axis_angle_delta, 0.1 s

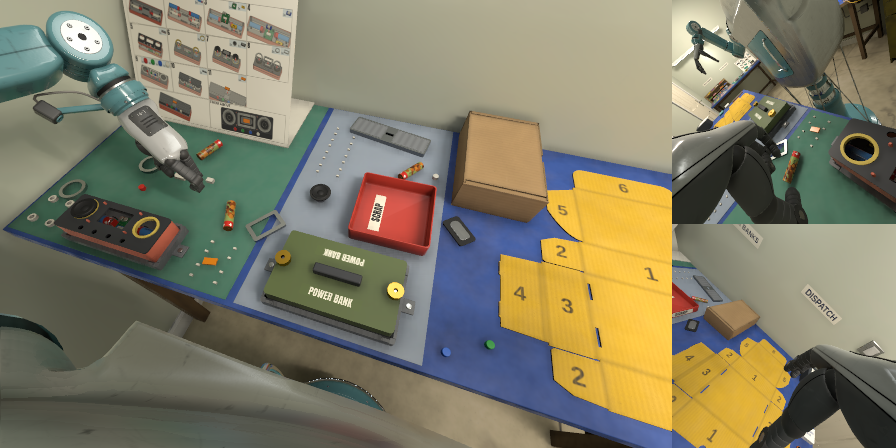R 314 -453 313, 0 0 -100, 100 0 0, 96, tips 15 -12 123, 21 106 124, 4 106 125. L 393 387 85, -3 0 -100, 25 97 -1, 31, tips 16 -15 107, 16 -79 107, 6 -43 74. Base. Head 18 57. Camera 157 22 470, 52 17 -84, 31 -95 0

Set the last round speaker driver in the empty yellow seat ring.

right position: 0.0 0.0 0.0
left position: 2.5 -5.1 0.0; rotation: -0.91 -0.41 0.12 0.3; thumb: 0.0 0.0 0.0; index: 0.0 0.0 0.0; middle: 0.0 0.0 0.0
base: 0.0 0.0 0.0
